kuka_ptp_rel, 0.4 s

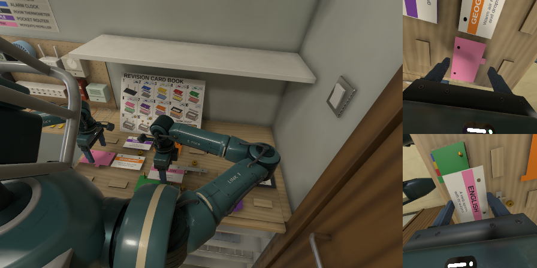R joints 84 46 -86 123 -93 93 -11, 366 -152 105, 0 0 -100, 100 -3 0, 75. L joints 77 41 -81 102 -100 92 -31, 457 168 65, 0 0 -100, -100 2 0, 88. Torso joints 346. Base. Camera -96 -286 700, 76 3 -65, 9 -99 6

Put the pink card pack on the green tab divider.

R: PTP_REL {A1 0.34, A2 -1.93, A3 -2.14, A4 1.03, A5 -0.89, A6 -1.44, A7 3.07}
R: GRIP(69.2)
L: PTP_REL {A1 -0.86, A2 1.11, A3 -0.34, A4 -1.21, A5 -0.66, A6 -1.26, A7 -2.21}
SET_torso({t1 -1.7})
